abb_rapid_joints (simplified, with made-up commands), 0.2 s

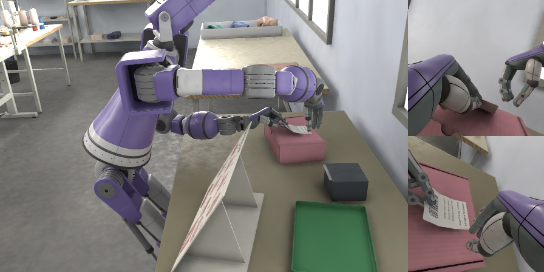R joints 118 15 -112 68 115 -37 -23, 597 51 928, 0 0 -100, 42 91 0, 11, tips 15 34 124, 21 59 125, 4 60 125, -13 60 121. L joints 14 13 -23 115 -73 -32 128, 510 108 915, 85 -40 -34, -52 -67 -52, 0, tips 13 -45 123, 17 -52 125, 7 -45 62, -11 -43 56. Torso joints 440. Base. Camera 246 -1370 1579, -3 90 -43, 100 1 -5
T_ROB_R: MoveAbsJ [117.7,14.6,-111.6,67.9,114.9,-36.5,-23.1], v10, fine, tool0;
T_ROB_R: g_MoveTo 10.7;
T_ROB_R: Set_thumb [14.9,33.8,124.4];
T_ROB_R: Set_index [21.0,59.4,125.1];
T_ROB_R: Set_middle [4.0,59.6,125.2];
T_ROB_R: Set_ring [-12.6,59.7,121.2];
T_ROB_L: MoveAbsJ [13.7,12.5,-22.9,114.6,-72.7,-31.7,127.7], v10, fine, tool0;
T_ROB_L: g_MoveTo 0.0;
T_ROB_L: Set_thumb [12.6,-45.3,123.0];
T_ROB_L: Set_index [16.9,-52.4,124.7];
T_ROB_L: Set_middle [6.6,-45.0,62.3];
T_ROB_L: Set_ring [-10.7,-43.1,55.8];
Set_torso [440.1];
Set_base [0.0,0.0,0.0];

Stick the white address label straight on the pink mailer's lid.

T_ROB_R: MoveAbsJ [116.3,9.1,-111.8,64.2,113.3,-35.4,-20.1], v200, fine, tool0;
T_ROB_R: g_MoveTo 10.9;
T_ROB_R: Set_thumb [15.3,33.4,124.3];
T_ROB_R: Set_index [21.0,59.5,125.1];
T_ROB_R: Set_middle [4.3,59.7,124.9];
T_ROB_R: Set_ring [-12.6,59.8,121.3];
T_ROB_L: MoveAbsJ [13.7,12.9,-23.0,115.0,-72.1,-31.6,127.2], v10, fine, tool0;
T_ROB_L: g_MoveTo 0.2;
T_ROB_L: Set_thumb [29.4,-73.5,107.8];
T_ROB_L: Set_index [23.2,-24.4,107.8];
T_ROB_L: Set_middle [6.6,-45.0,62.2];
Set_base [0.0,0.2,0.0];
